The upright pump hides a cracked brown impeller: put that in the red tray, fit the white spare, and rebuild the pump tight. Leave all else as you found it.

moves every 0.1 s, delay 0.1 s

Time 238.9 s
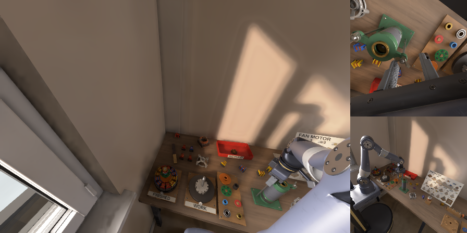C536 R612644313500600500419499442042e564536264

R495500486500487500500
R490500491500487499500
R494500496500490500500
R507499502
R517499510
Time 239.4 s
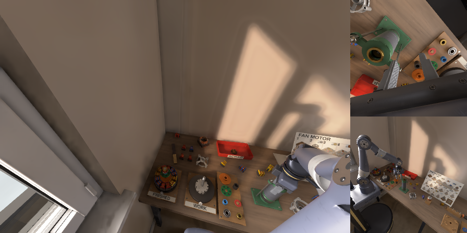C536 R611644309500600500432500426042e562535262

R518500517
R509501518
R496502515
R491502509
hold
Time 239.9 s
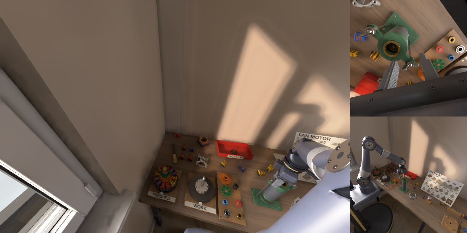C536 R614645316499600500432499426042e566537267

R499500500
hold
hold
R500499500500500500460
R500500500500500500460
R500500500500500500462
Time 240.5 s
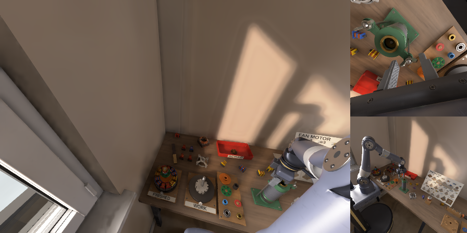C536 R614645317499600500432500427035e566537267

hold
R500500500500511500500
R500500500500531500500
R500500500500546500500
R500500500500550500500
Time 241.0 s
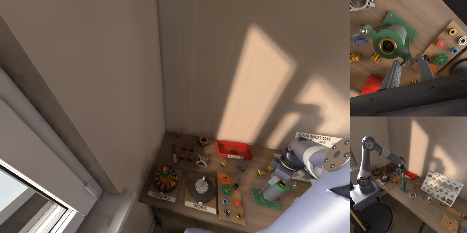C536 R614645317499600500413500450033e566537267

R500500500500550500500
R500500500500550500500
R500500500501551500500
R500500500501551500500
R500500500500551500500
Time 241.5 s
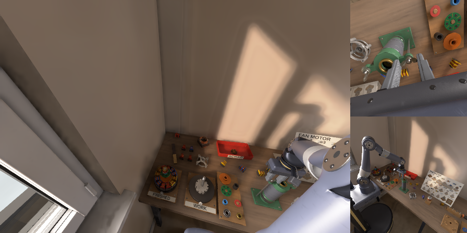C536 R614645317500600500409500541033e566537267

R500500500500550500500
R500500500501550500500
R500500500501551500500
R500500500501539501500
R500500500501519501500
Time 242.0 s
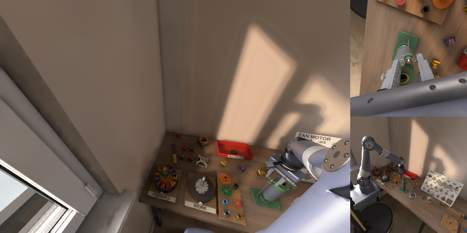C536 R614645317501600500478500598033e566537267

hold
hold
R500500500501521500500
R500500500501538500500
R500500500501529500500
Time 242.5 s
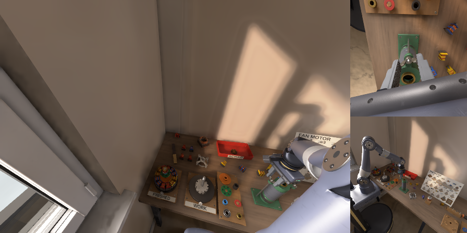C536 R614645317500600500499500600033e566537267

hold
hold
hold
R500500499501521500500
R500500499501539500500
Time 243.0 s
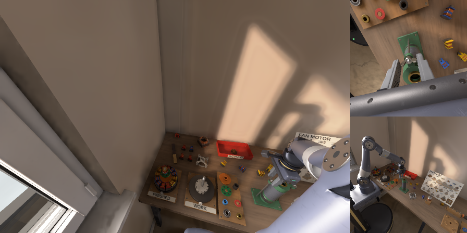C536 R614645317500600500525500597033e566537267

R500500499501529500500
R500500499501511500500
hold
hold
R500500499500521499500
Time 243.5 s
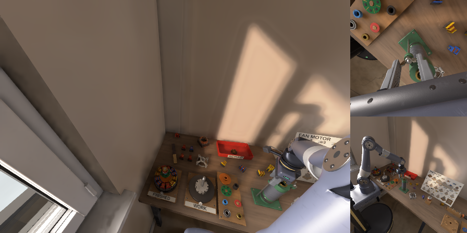C536 R614645317500600500559500581033e566537267

R500500499500538500500
R500500499500528500500
R500500499500511500500
hold
hold
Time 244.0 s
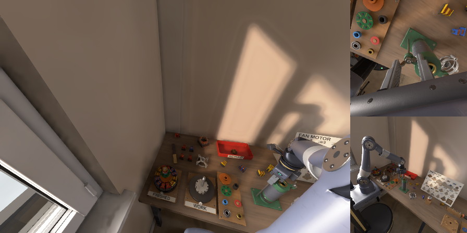C536 R614645317500600500585500553033e566537267

R500500499500520500500
R500500499500538500500
R500500499500528500500
hold
hold
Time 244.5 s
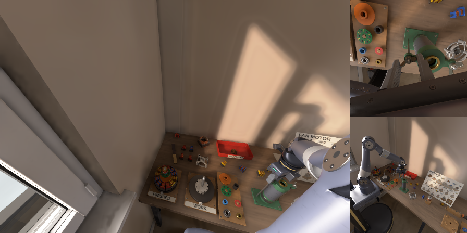C536 R614645317500600500598500519033e566537267

R500500500500501500500
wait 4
R500500500500501500510
hold
hold
hold
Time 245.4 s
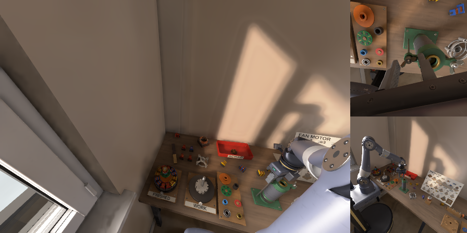C536 R614645317500600499598500518043e566537267

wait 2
R500491499
R500483499
R501482499500498500500
R503486499500496500500
R511492497500489500500
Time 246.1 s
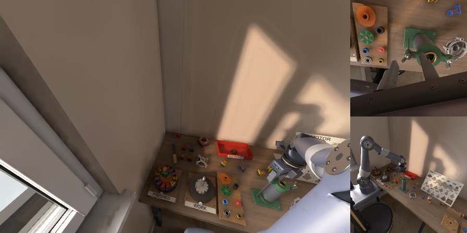C536 R614639317500600499598500520043e564536265

R520497495500481500500
R530500492500472500500
R536500491500465500500
R536500491500465500500
R531500492500469499500
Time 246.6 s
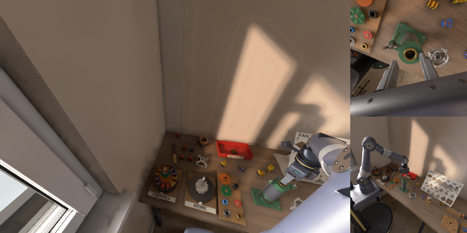C536 R628638313500600500578500562043e572539267

R522501494500478499500
R512504497500488500500
R505511499500495500500
R501518499
R499516499
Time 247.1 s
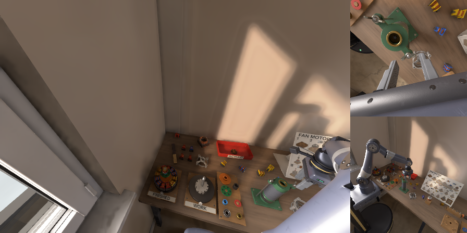C536 R637642311500600500558500582043e577541269

R499509500500500499460
R500503500500500500460
R500500500500500500462
hold
R500500499500503500500
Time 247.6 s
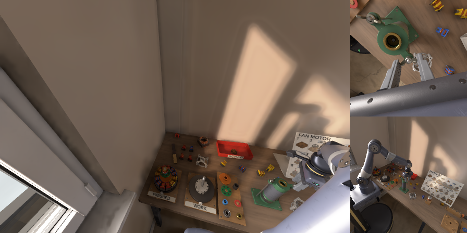C536 R636645311500600500558500582033e578542269

R500500499500519500500
R500500500500534500500
R499500500500527500500
hold
R500500500500502500500
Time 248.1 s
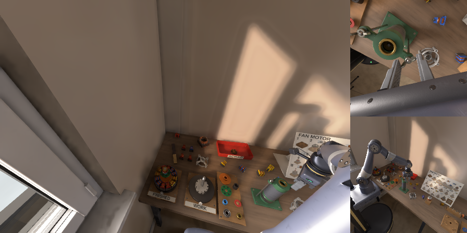C536 R636645311500600500582500558032e578542269

hold
R500500499500500500511
hold
hold
hold
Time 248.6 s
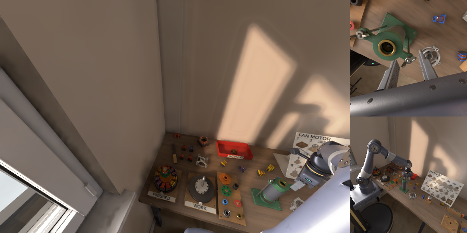C536 R636645311500600500582500557043e578542269

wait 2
R499490500
R499478500
R498463498
R494454495500500500537
R485460489
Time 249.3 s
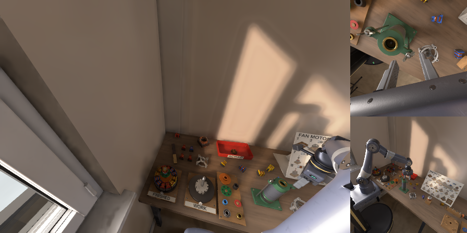C536 R636634311500600500582500557043e572539265

R477474483
R478488483
R484496488
R491500494
hold
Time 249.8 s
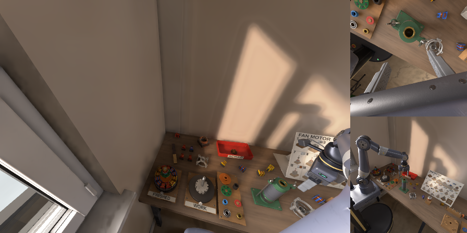C536 R627624304500600500582500557080e562535258

hold
hold
hold
hold
hold
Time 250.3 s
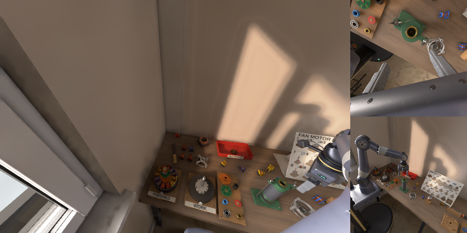C536 R626624304500600500582500557080e562535258

hold
hold
hold
hold
hold
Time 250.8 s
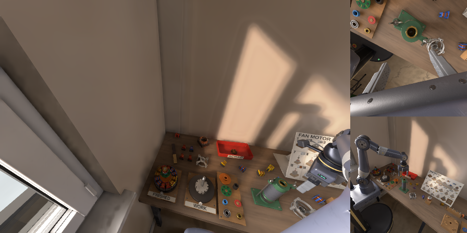C536 R626624304500600500582500557080e562535258

done
